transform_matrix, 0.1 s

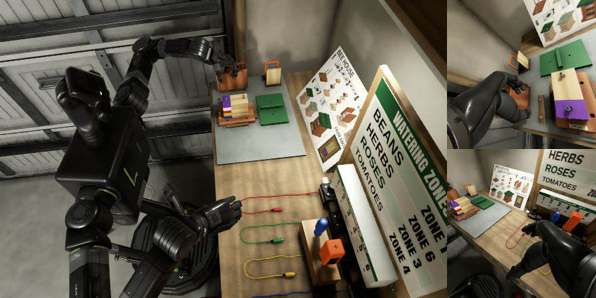R 366 -164 258, -19 46 -87, 92 39 0, 96, tips 15 -12 123, 21 106 124, 4 106 125, -13 107 122, -28 104 102. L 353 484 164, -3 5 -100, -83 -56 -1, 43, tips 15 -18 124, 24 -76 125, 6 -76 125, -10 -40 66, -22 -39 59. Base. Camera 486 -492 1015, -12 57 -81, 99 7 -9
right matrix: -0.340 0.921 -0.192 0.366 0.797 0.391 0.461 -0.164 0.500 0.004 -0.866 0.258; gripper: 0.096; thumb: 0.015 -0.012 0.123; index: 0.021 0.106 0.124; middle: 0.004 0.106 0.125; ring: -0.013 0.107 0.122; little: -0.028 0.104 0.102
left matrix: 0.564 -0.825 -0.028 0.353 -0.823 -0.565 0.054 0.484 -0.060 -0.008 -0.998 0.164; gripper: 0.043; thumb: 0.015 -0.018 0.124; index: 0.024 -0.076 0.125; middle: 0.006 -0.076 0.125; ring: -0.010 -0.040 0.066; little: -0.022 -0.039 0.059
base: 0.000 0.000 0.000

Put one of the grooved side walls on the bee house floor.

right matrix: -0.340 0.920 -0.193 0.366 0.796 0.391 0.462 -0.164 0.501 0.003 -0.866 0.258
left matrix: 0.778 -0.627 -0.035 0.355 -0.626 -0.779 0.036 0.497 -0.050 -0.006 -0.999 0.164; gripper: 0.034; thumb: 0.015 -0.023 0.124; index: 0.024 -0.075 0.125; middle: 0.006 -0.074 0.125; ring: -0.010 -0.040 0.065; little: -0.021 -0.039 0.059
